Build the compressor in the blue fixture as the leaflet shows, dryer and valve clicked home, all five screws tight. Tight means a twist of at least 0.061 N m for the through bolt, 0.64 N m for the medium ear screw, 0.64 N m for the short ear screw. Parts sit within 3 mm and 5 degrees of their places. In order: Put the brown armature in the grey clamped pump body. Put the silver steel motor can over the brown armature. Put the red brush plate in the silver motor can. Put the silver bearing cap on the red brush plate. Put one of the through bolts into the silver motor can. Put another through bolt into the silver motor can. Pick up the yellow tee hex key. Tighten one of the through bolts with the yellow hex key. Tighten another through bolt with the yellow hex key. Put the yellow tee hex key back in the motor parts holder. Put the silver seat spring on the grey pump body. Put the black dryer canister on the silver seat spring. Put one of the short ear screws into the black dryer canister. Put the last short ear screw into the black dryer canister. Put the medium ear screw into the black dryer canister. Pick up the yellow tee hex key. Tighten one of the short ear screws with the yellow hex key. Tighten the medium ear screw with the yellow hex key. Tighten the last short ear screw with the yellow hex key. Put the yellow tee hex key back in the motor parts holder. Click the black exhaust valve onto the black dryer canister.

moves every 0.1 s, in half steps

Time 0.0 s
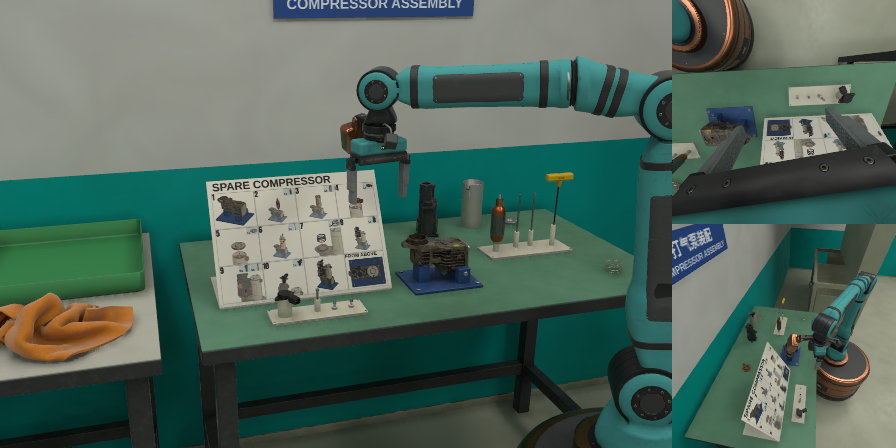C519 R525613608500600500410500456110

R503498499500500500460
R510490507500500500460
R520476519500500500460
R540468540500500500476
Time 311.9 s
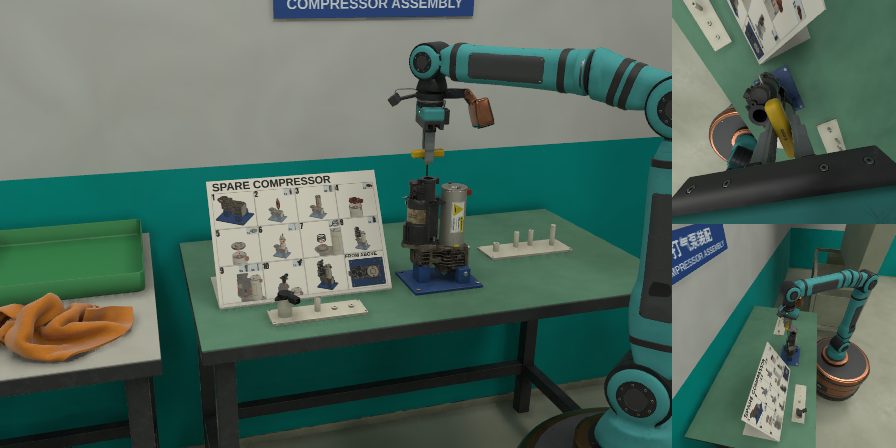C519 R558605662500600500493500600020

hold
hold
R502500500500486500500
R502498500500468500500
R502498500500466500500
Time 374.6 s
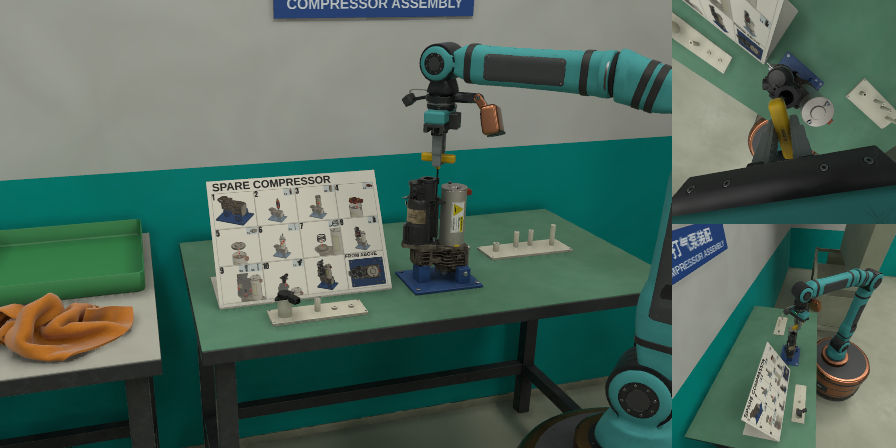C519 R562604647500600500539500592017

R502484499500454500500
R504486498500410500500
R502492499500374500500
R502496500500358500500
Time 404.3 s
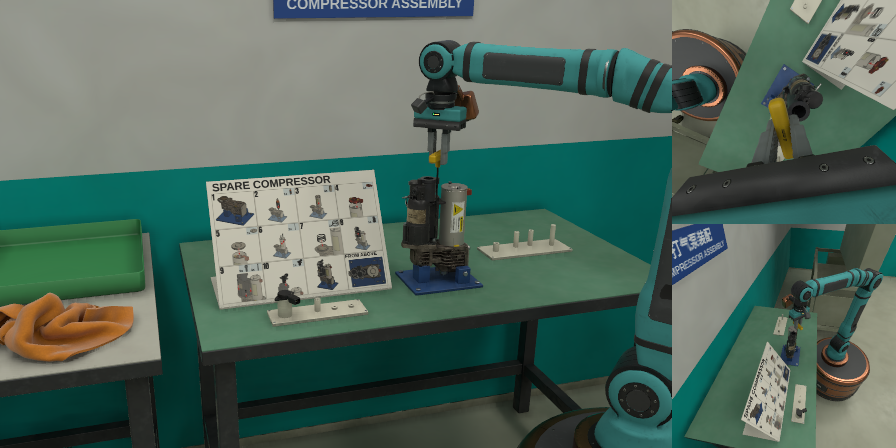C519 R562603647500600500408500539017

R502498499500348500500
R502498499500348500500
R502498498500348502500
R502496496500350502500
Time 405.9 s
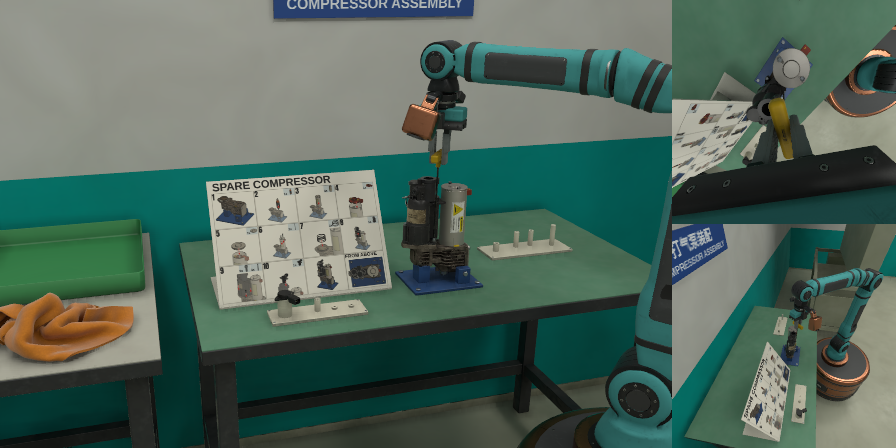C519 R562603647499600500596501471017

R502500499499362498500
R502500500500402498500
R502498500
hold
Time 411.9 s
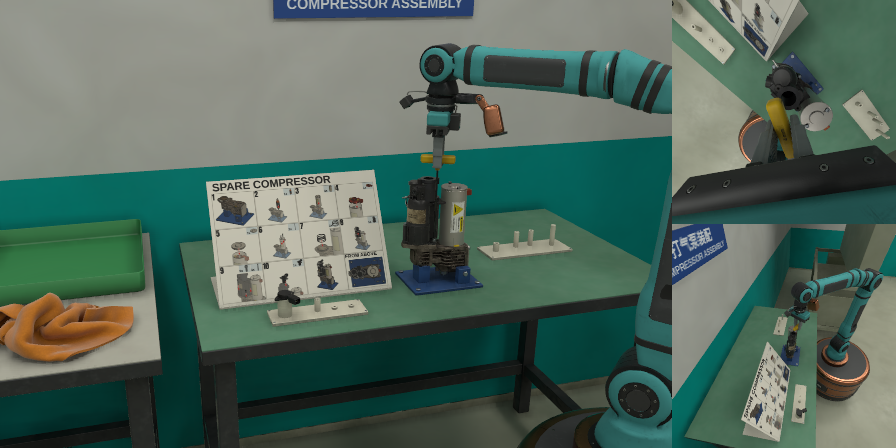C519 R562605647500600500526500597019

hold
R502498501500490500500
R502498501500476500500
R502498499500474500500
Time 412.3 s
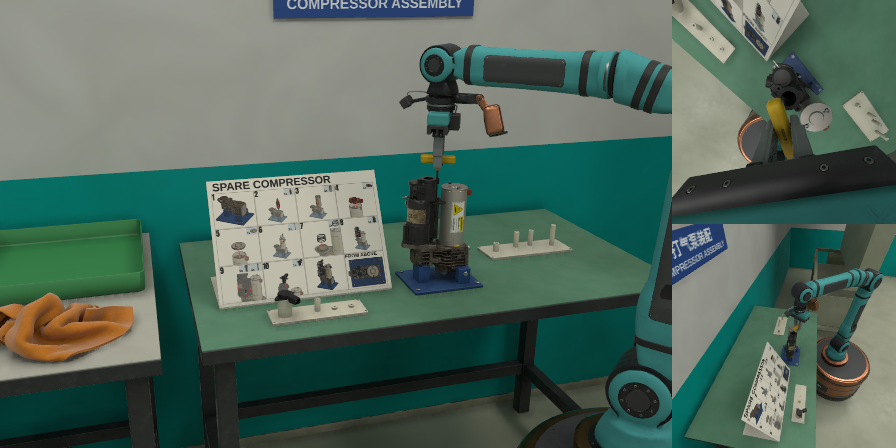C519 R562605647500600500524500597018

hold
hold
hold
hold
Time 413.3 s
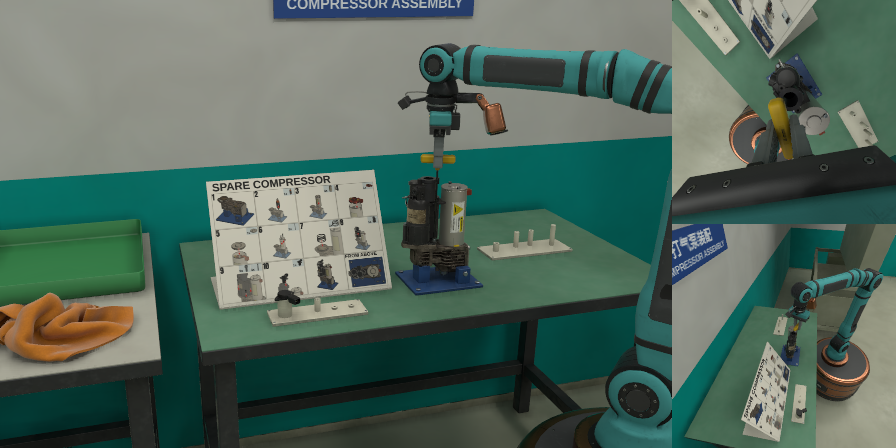C519 R562605647500600500512500599017

hold
R504486498502498500500
hold
hold
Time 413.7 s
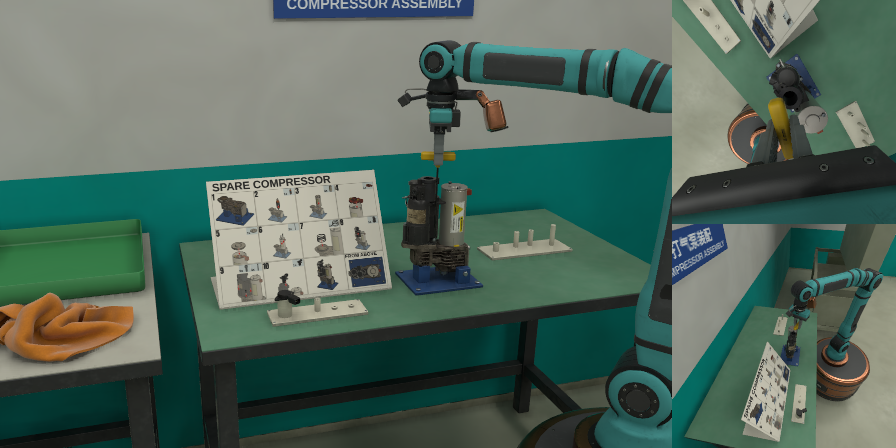C519 R562603647500600500510500600017

hold
hold
R508486497
R517474492
R545458486500494500500
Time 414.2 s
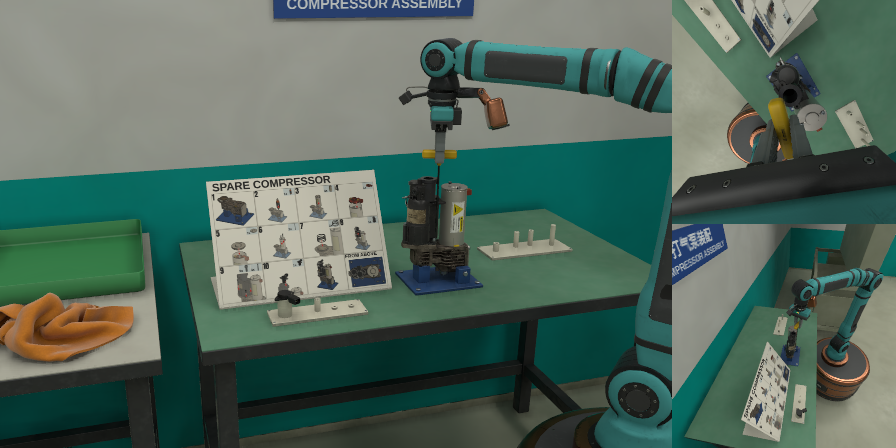C519 R563601647500600500509500600017

R574450479500484500500
R603446485500466500500
R622446494500450500500
R626454511500434500500
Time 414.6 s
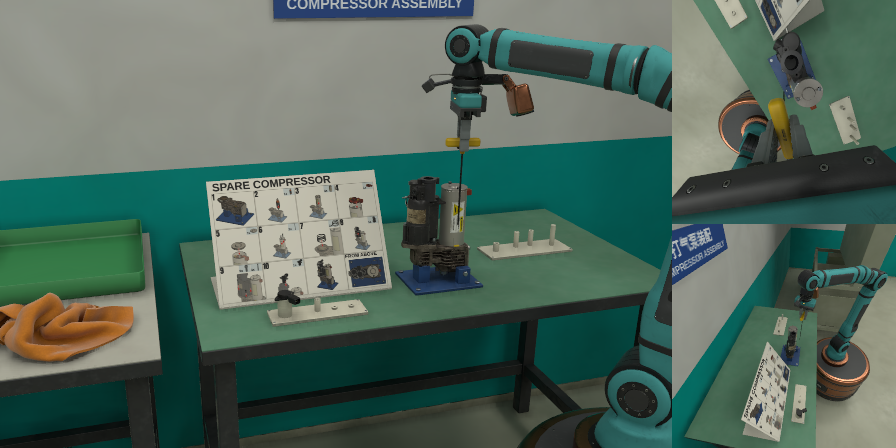C519 R578593645500600500491500600017

R625464526500422500500
R618476538500414500500
R612484548500408498500
R606490554503406499500
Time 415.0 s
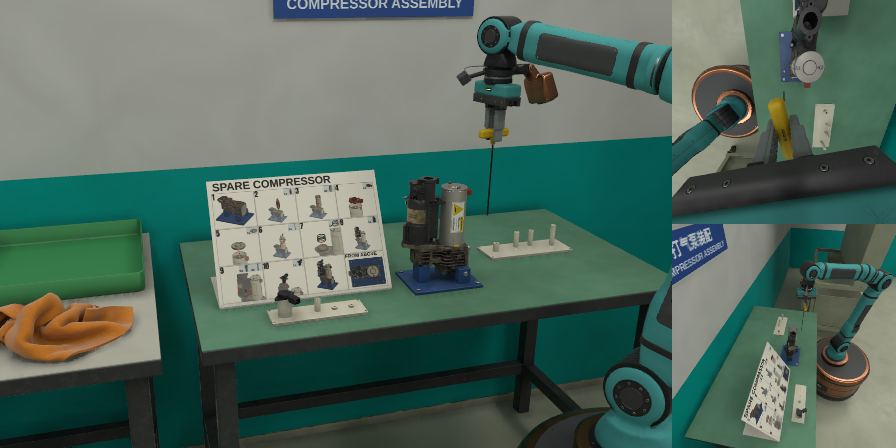C519 R594590650499600499454501589017

R599496561503404499500
R594500565503404499500
R588502566501402499500
R585506569502402499500
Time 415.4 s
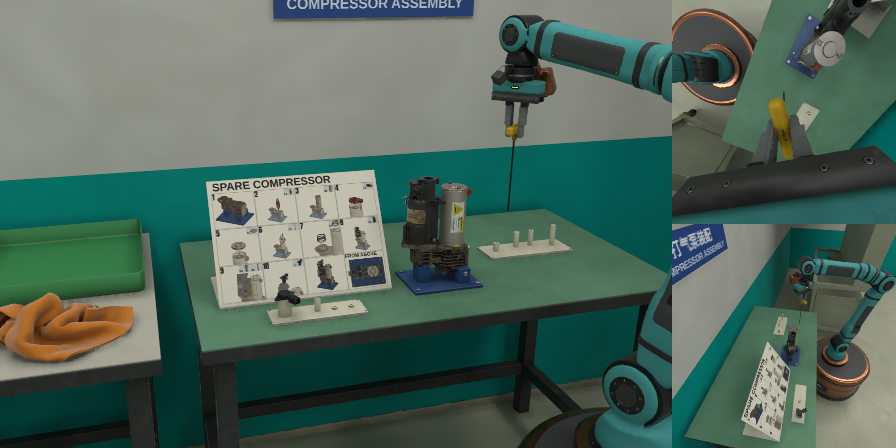C519 R610590661500600499413500549017

R582508571502402499500
R579510573502402499500
R577512576502402499500
R576516577502402500500
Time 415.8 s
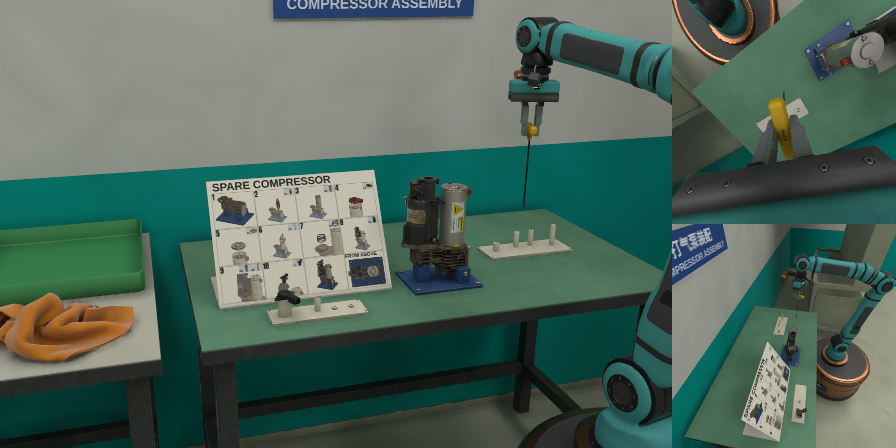C519 R620591670500600499400500506017

R572518578502402500500
R570520577502402500500
R570520578502402500500
R568524579502402501500
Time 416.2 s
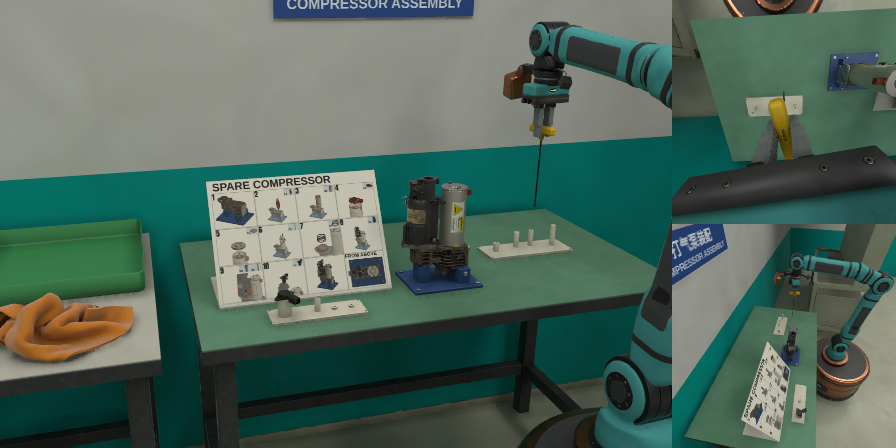C519 R632595684500600500414500449017

R567526581501402498500
R564528580501402498500
R563530580501402499500
R562532578500402500500
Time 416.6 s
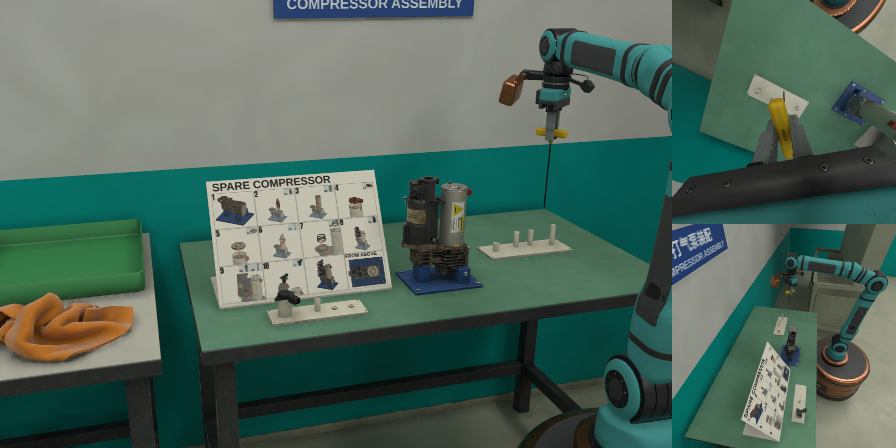C519 R642600696500600500451500413017

R562534579500402500500
R559540580500404500500
R556544580500406500500
R551552574500414500500
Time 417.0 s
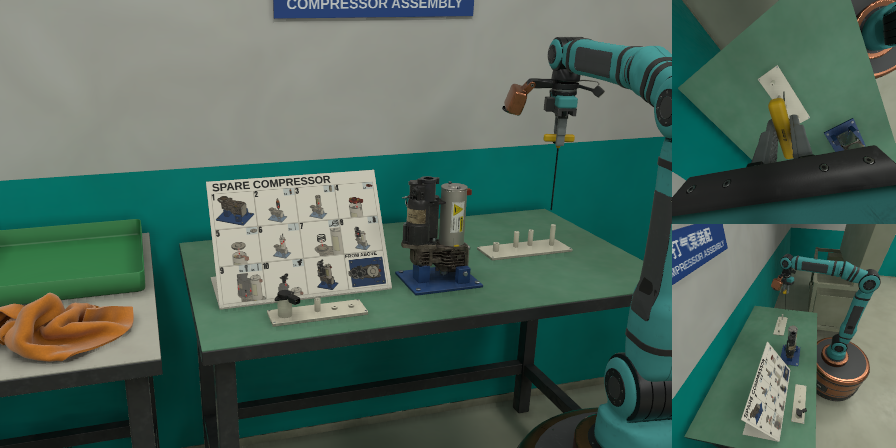C519 R651606709499600500500500400017

R542556561500426498500
R530556542502450498500
R515552523502472498500
R506534508
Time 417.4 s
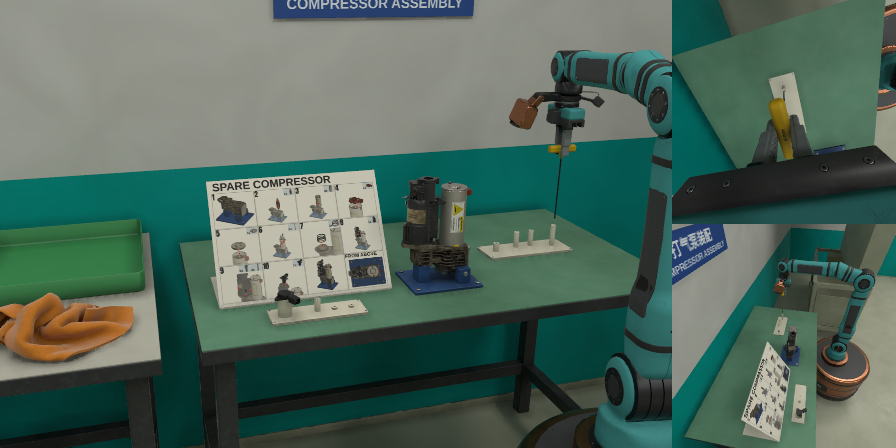C519 R656615716500600500527500404017

R502518501500496500500
hold
hold
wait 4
R497498495
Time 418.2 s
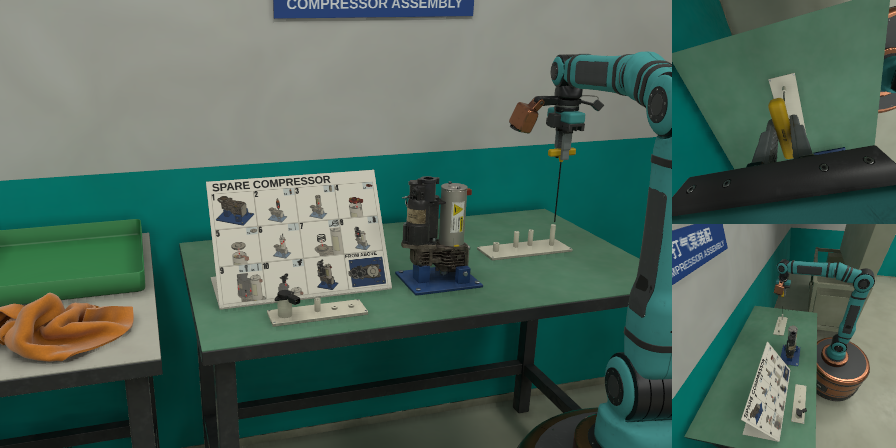C519 R656617716500600500528500404017

hold
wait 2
R499496498
hold
hold
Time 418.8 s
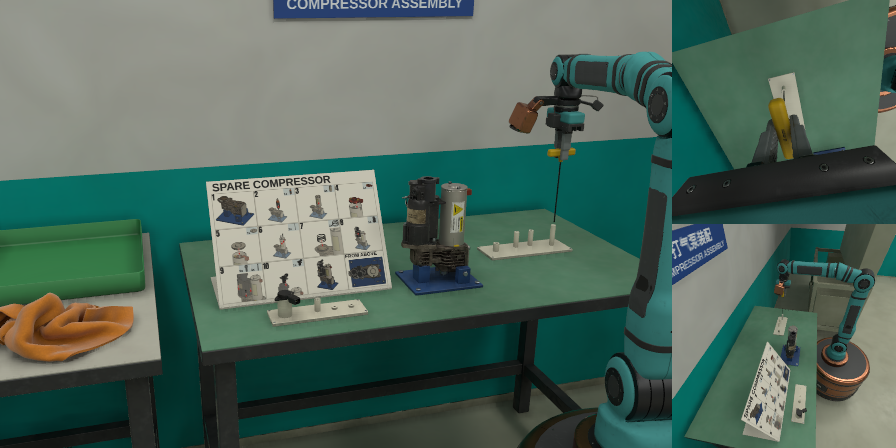C519 R655617716500600500528500404017

R499504498
R499510498
R499516498
R499516498
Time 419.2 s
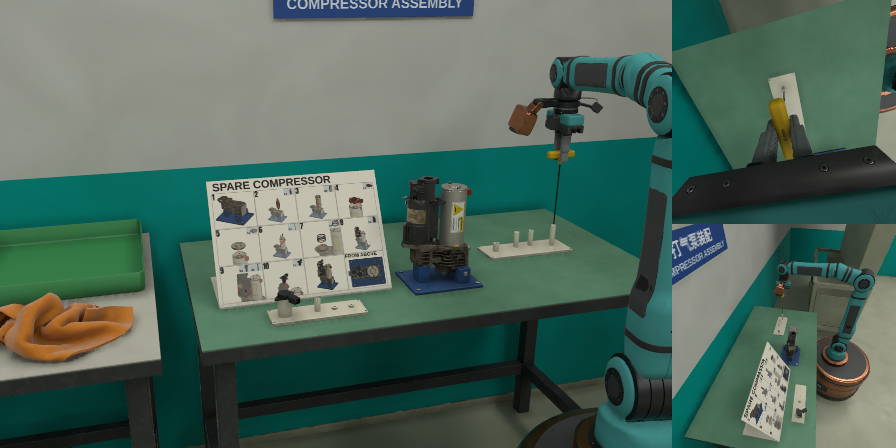C519 R655618716500600500528500404017

hold
hold
hold
hold
R501520498
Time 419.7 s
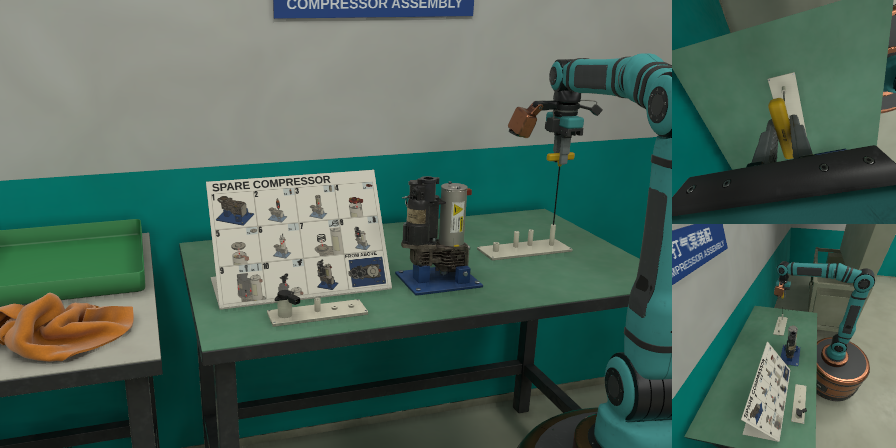C519 R655620716500600500528500404017

R501542498
R501562498
R499568498
R499558498
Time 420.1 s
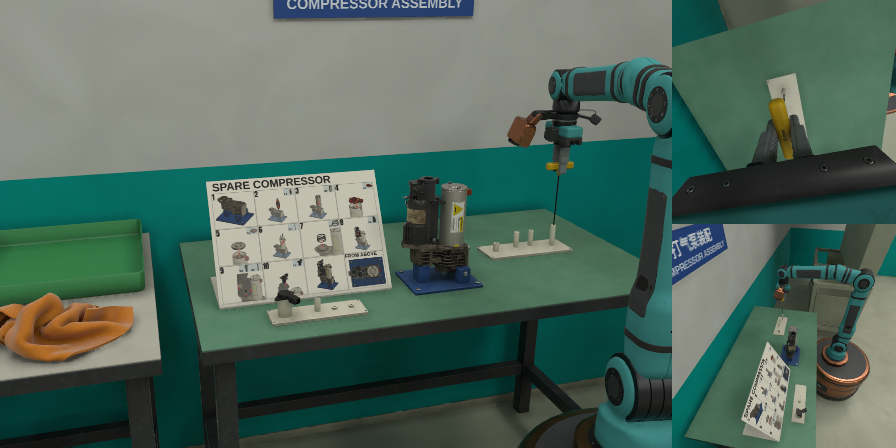C519 R655626716500600500527500404017

R499544498
R501526498
hold
hold
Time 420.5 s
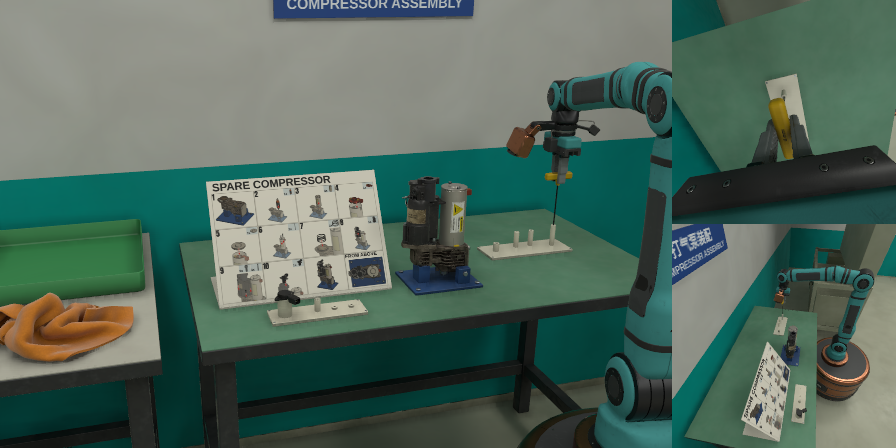C519 R655633716500600500528500404017

hold
hold
hold
R499496498500500500519
hold
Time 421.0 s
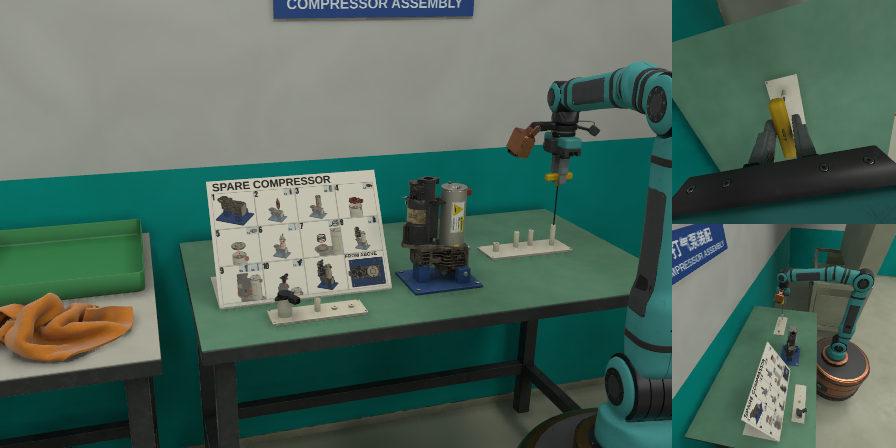C519 R655633716500600500528500404034

hold
hold
hold
hold
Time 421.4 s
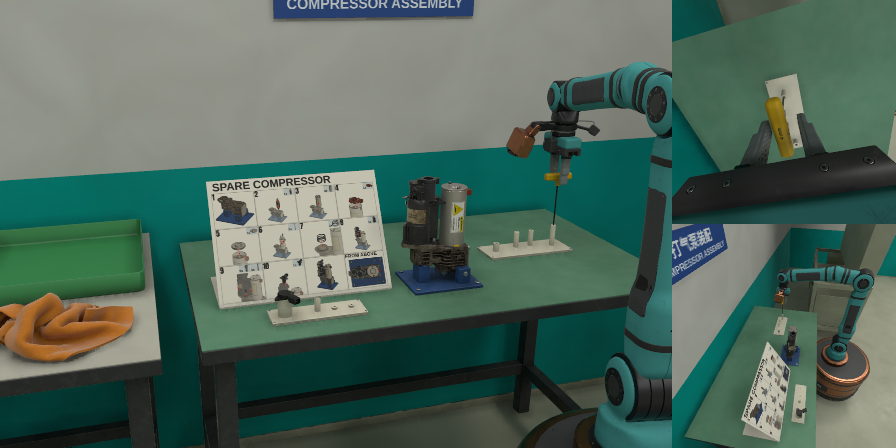C519 R655633716500600500528500404036

R501480498
R501462498
R499440498
R493430494
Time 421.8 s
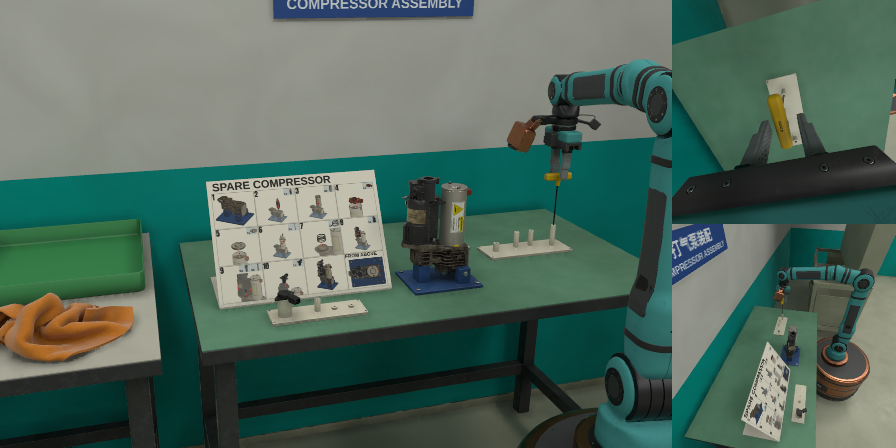C519 R655628716500600500528500404036

R474430482502504501500
R452436465499508502500
R422444447499514502500
R398450431499518504513
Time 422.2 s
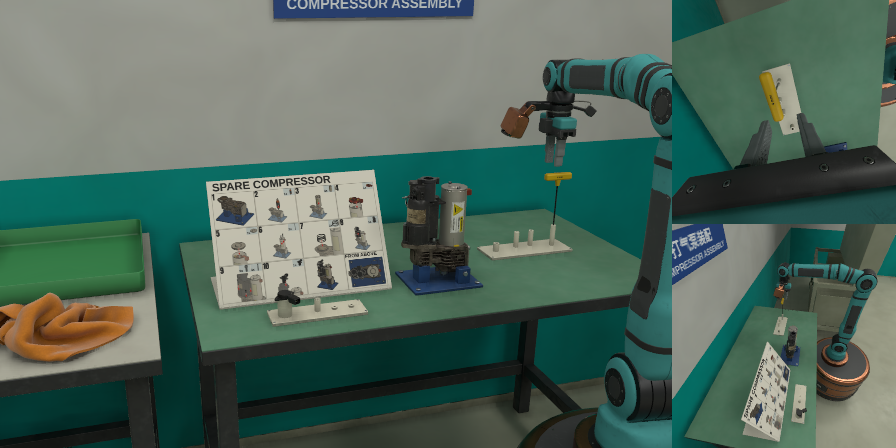C519 R648619711499600500523500403038

R381456423499520504500
R375462417499520504500
R372468416499520504500
R372472416499522504500
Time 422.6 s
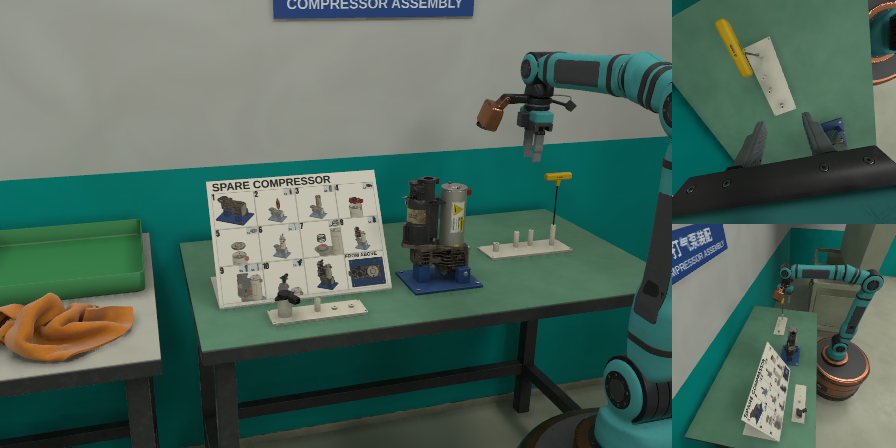C519 R629613699498600500513500401049

R370474416499522504500
R370478414499522506500
R370480414500522506500
R370482414500522506500
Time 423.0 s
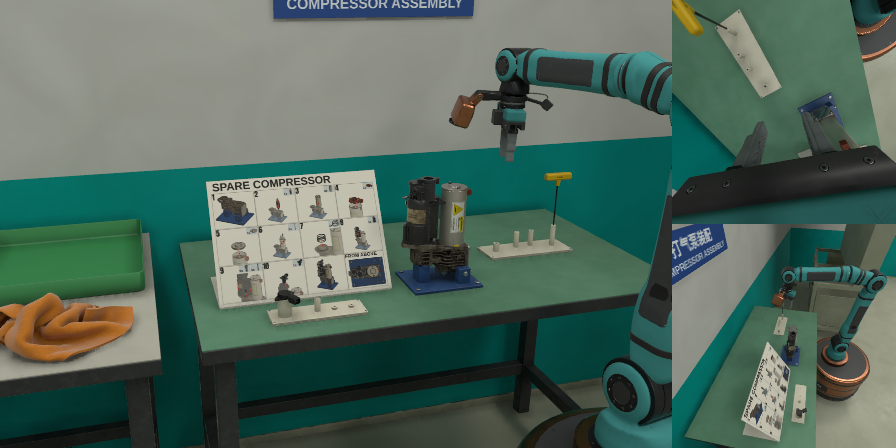C519 R609610687496600500501500400049

R369484414500522506500
R369488414500522506500
R370490414500522506500
R369492416500522506500
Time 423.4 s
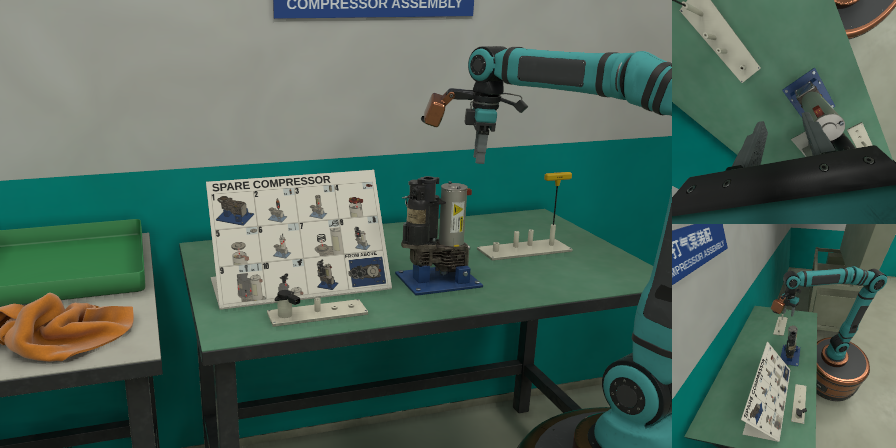C519 R591608675495600501490501400049

R370494416501522506500
R369496416499522506500
R368498415499522506500
R368498415499522506500
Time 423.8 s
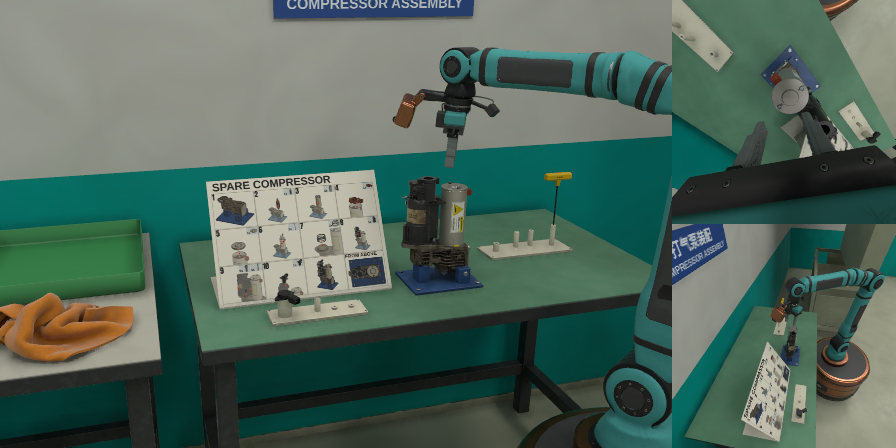C519 R569607661492600502477500403049

R369502414501522506500
R369504415501522504500
R369508414501520504500
R370510415499520504500
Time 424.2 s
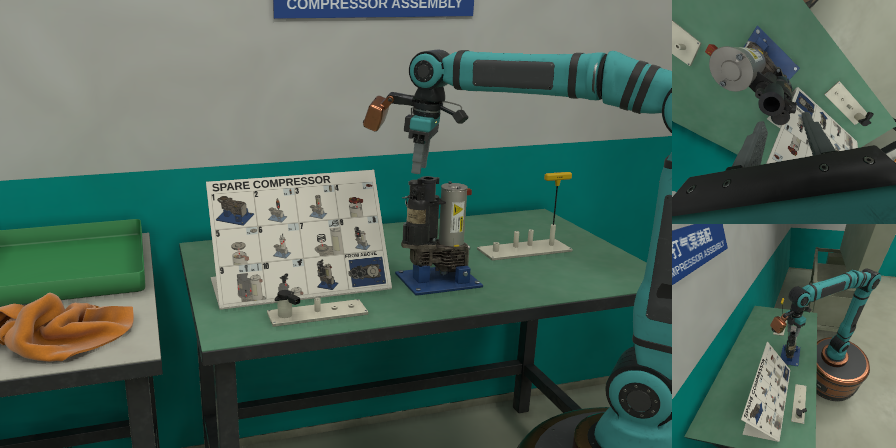C519 R549608649491600504466501406049

R369514416500522506500
R370516416500522506500
R370520417501522506500
R372526417500522504500
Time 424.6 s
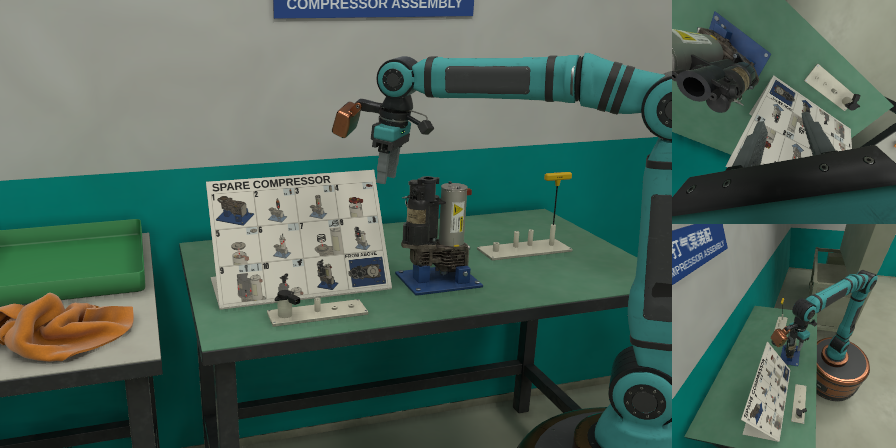C519 R531610638490599506457501410049

R373530419500522504500
R375534418502522504500
R376540420502520503500
R377546419502520503500
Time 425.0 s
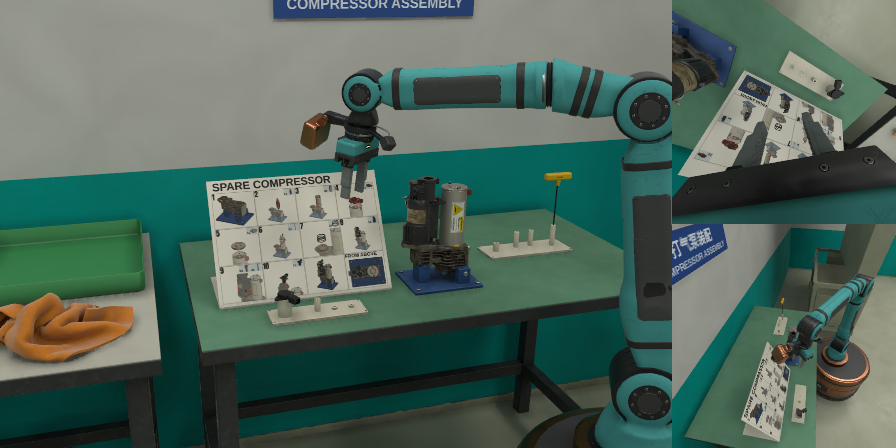C519 R512616625489599508447501415049

R381554421501520504500
R384562423501520504500
R392572427501518504500
R396582432501518504500
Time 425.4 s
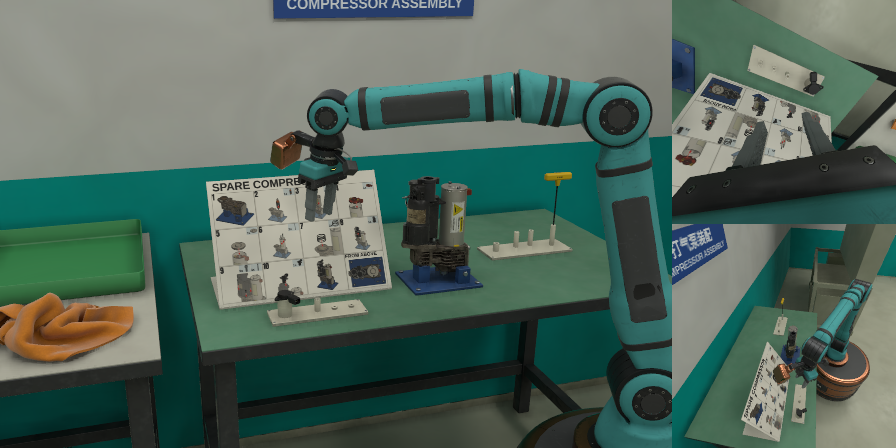C519 R493625614489599510438501422049

R407596437501516504500
R417608446501514504500
R433620455501512501500
R449624466501508501500
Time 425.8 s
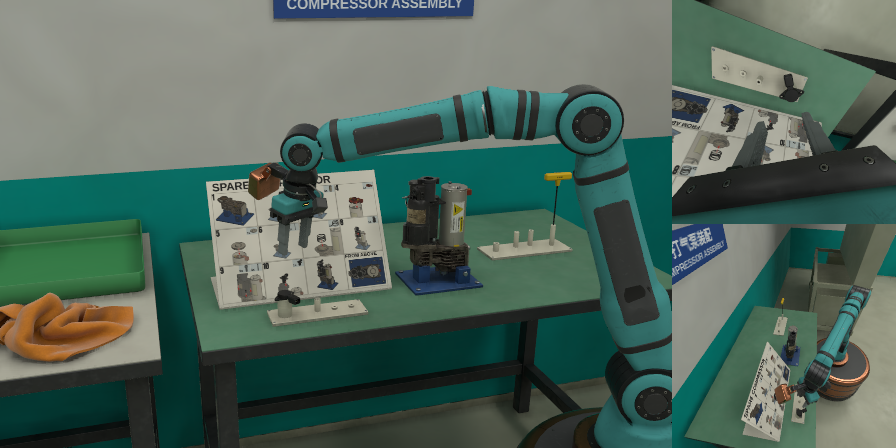C519 R479641605488599512432500427049

R469612478
R484588488500502503500
R496554493
hold
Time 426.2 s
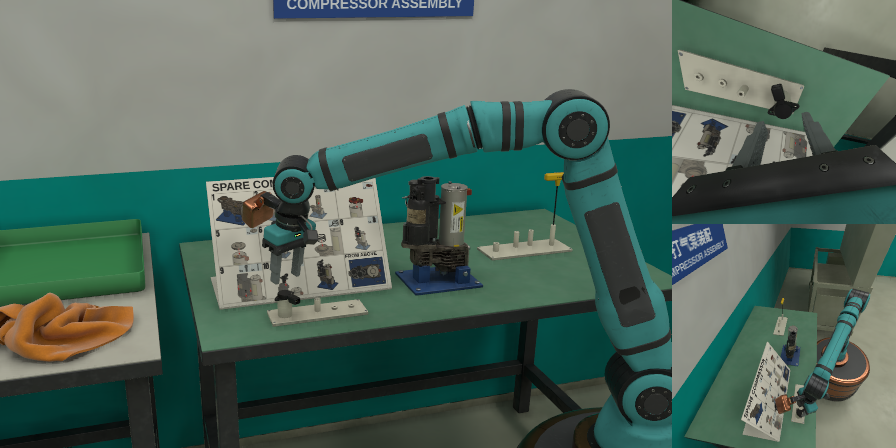C519 R475657602488599512430501428049

hold
hold
R501498499
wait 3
R503496500
R504496501
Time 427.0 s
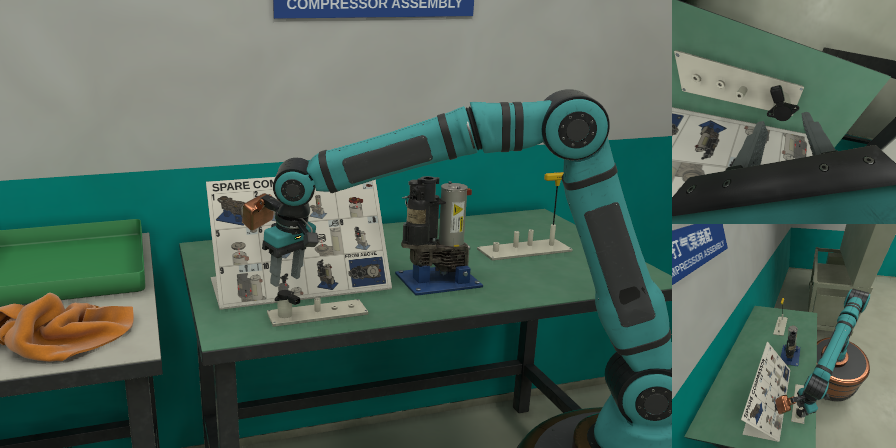C519 R475658602488598512430500428049

hold
hold
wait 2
R501510501
R500526503500498500500
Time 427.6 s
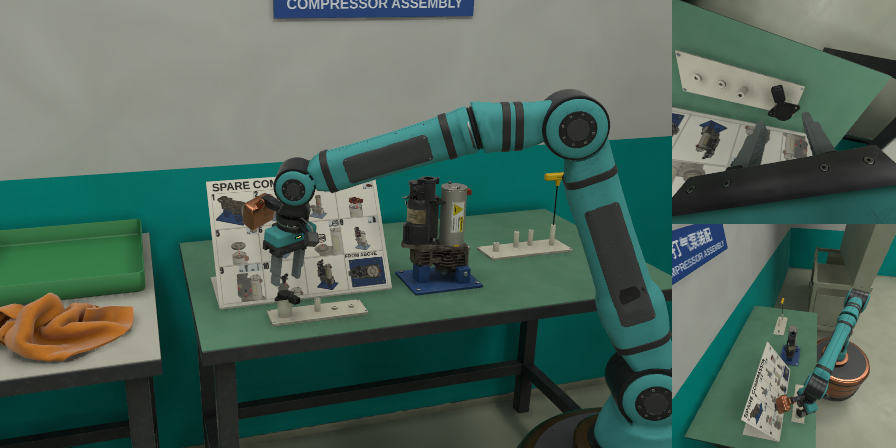C519 R475658602488598512430500428049

R499538504
R499542504
R499536504500498500500
R499530504
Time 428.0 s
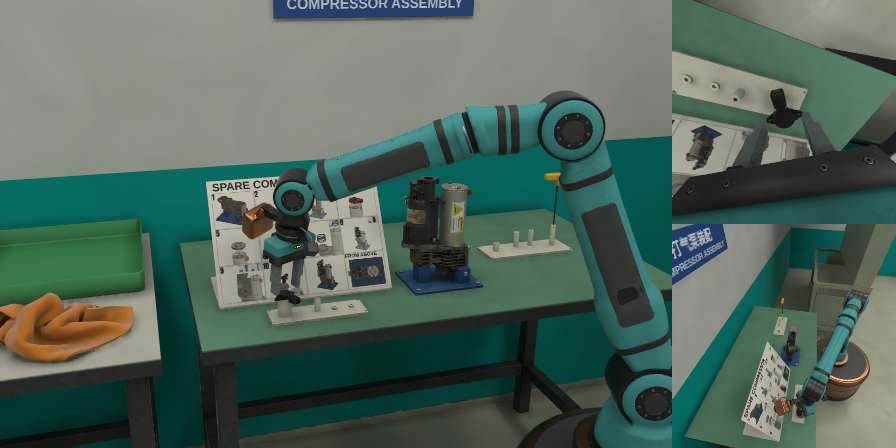C519 R475664603488599512431500428049

R499520501
hold
hold
hold
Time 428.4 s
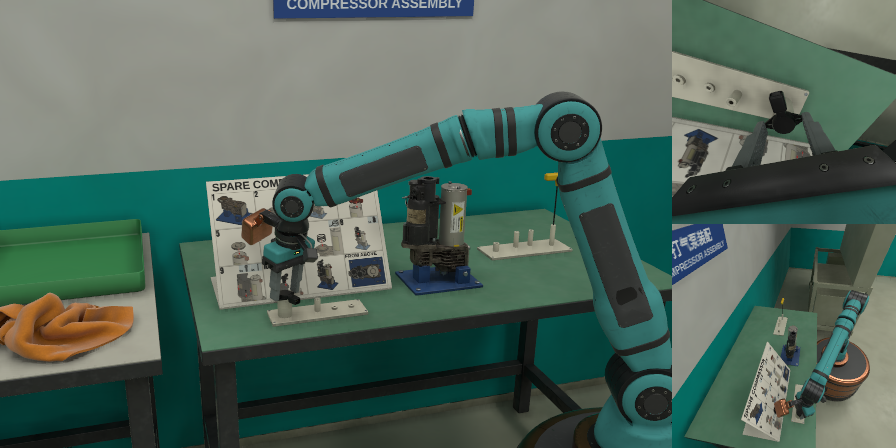C519 R474667603488599512431500427049

R503498500500500500460
R503498500500500500460
R503498500500500500460
R501498499500500500470
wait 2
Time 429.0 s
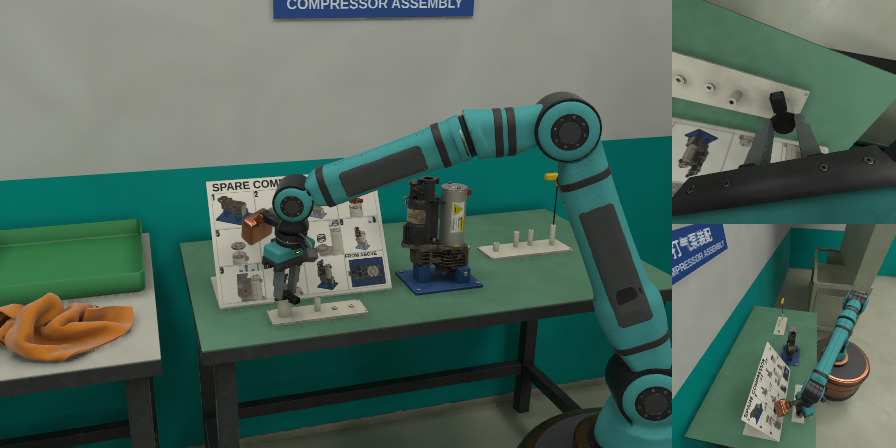C519 R474667603488599512431500427030

R503482500
R503464500
R503440500
R507424501500496500500
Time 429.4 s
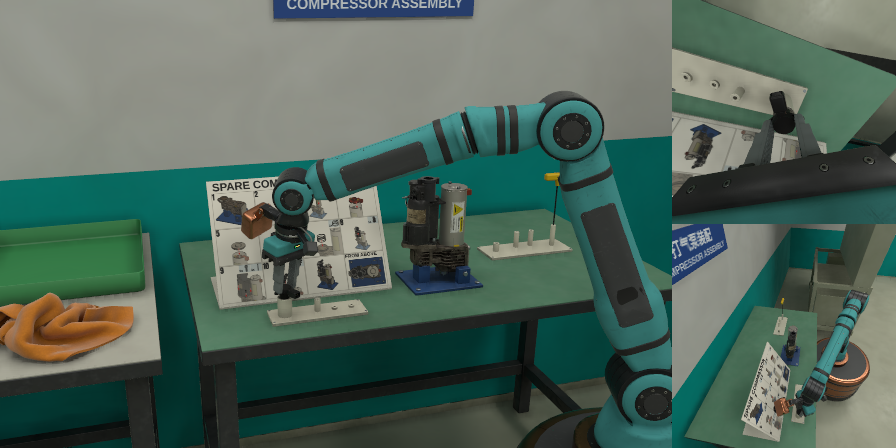C519 R474662604488599512431500427030

R521412510500482500500
R540406522500464500500
R562400535501446501500
R577400544500432500500
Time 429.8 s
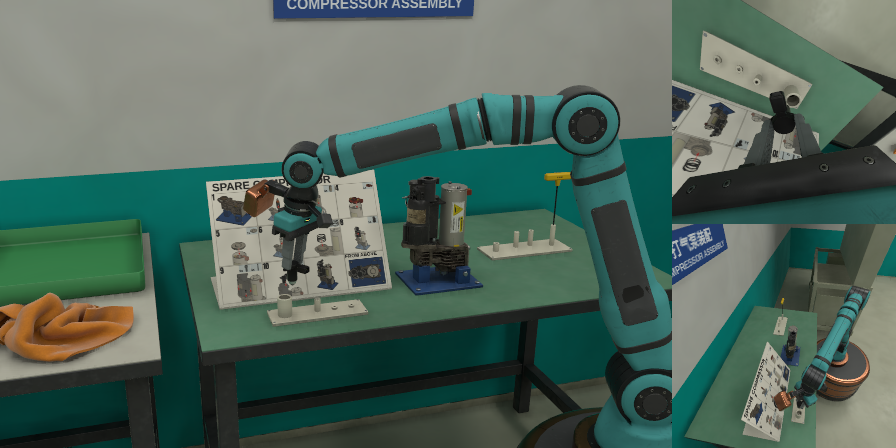C519 R480648607486599509446500416030

R585402548500424500500
R590406550500420500500
R592408551500418500500
R595410551500416500500
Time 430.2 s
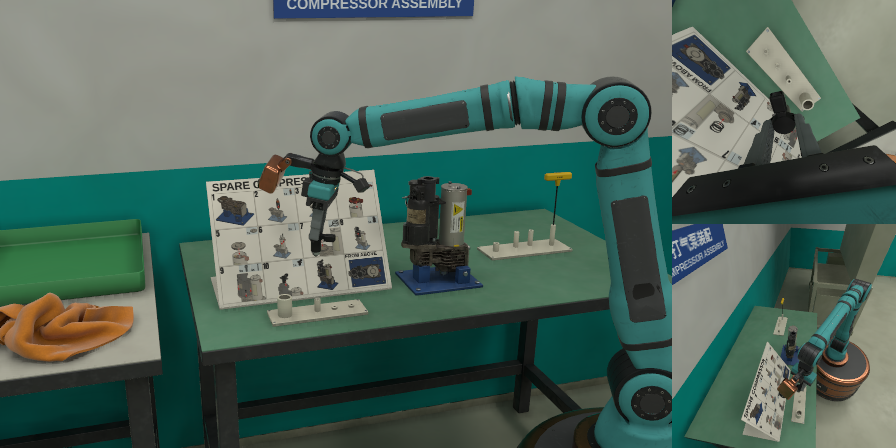C519 R493634615483599503486500401030

R595414551500416500500
R595416552500416500500
R597418553500414500500
R599420552500414500500
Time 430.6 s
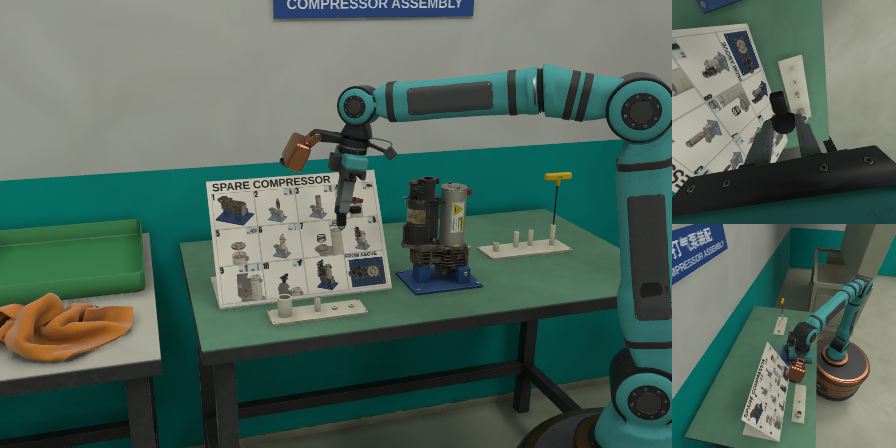C519 R508622623483598495531501405030

R599422552500412500500
R600424553501414498500
R600426554499412497500
R601428557499412497500
